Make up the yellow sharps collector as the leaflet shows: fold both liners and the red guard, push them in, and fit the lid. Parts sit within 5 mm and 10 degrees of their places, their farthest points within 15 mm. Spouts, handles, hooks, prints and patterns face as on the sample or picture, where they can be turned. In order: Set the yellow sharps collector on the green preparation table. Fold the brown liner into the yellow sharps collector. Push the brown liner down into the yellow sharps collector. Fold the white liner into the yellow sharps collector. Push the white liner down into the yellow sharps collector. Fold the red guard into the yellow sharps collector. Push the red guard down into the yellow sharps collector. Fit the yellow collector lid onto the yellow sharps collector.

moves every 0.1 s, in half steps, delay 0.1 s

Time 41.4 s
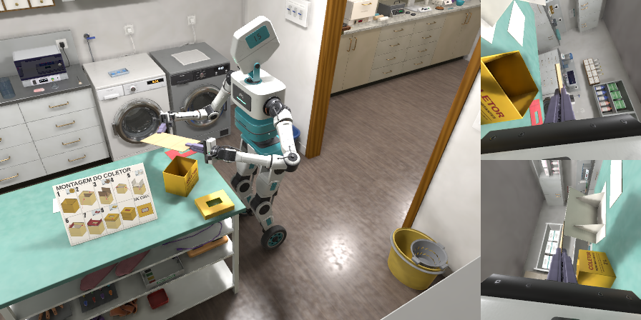C538 R386790677496481402507598481002e452816783 L431780635415515551494402518003e563778600

hold
hold
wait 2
R501494496505500507500 L502498498495498493500
R503490491509500517500 L503494495489496484500
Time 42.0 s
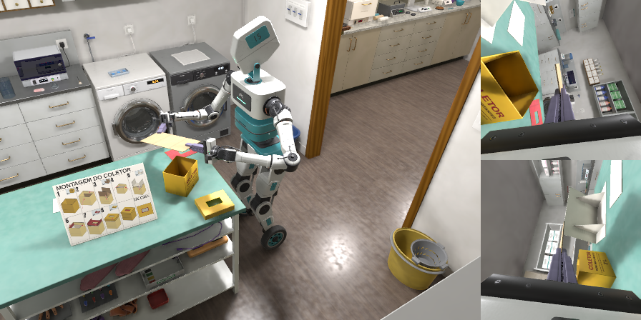C538 R386790677496483402505598482002e451815783 L431779635415517550492402520002e563776600

R504484487514500524500 L505492495486494476500
R507482484517500527500 L507492495483494471500
R509480482518500531500 L507494493482494469500
R509480482518500531500e474480505 L505494493482492469500
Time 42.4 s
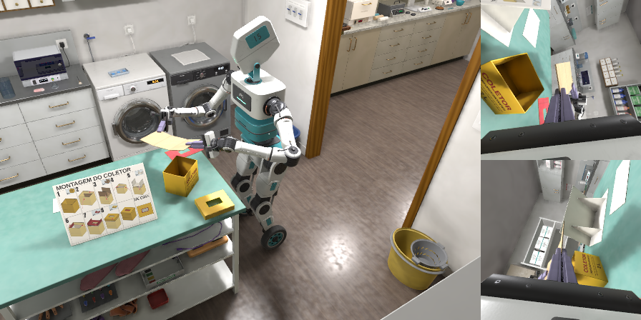C538 R387786674498492400488599493002e447813785 L432778634417536543475408529002e563767597

R509478480518500531500 L503496493482492469500
R511480480518500533500 L501496494484492468500
R513482479518500533500 L501496494485494470500
R514482477518500531500 L501496494485494470500
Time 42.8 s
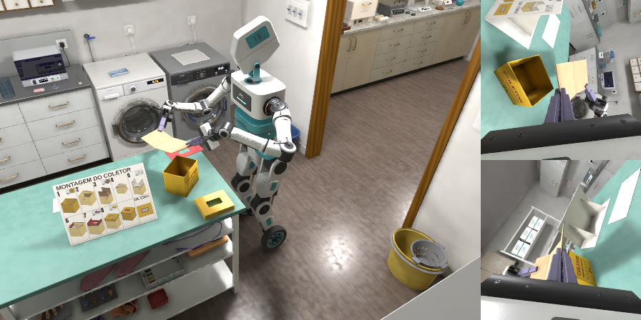C538 R389782670498506400464593506002e441808786 L433776632426559532453420538002e555759595

R516482477518500531500 L501498494485492470500
R516482477516500532500e484484501 L499498496487492472500e442462504
R518484474516498532500 L499500494487492472500
R521484472518498531500 L499500494487492472500
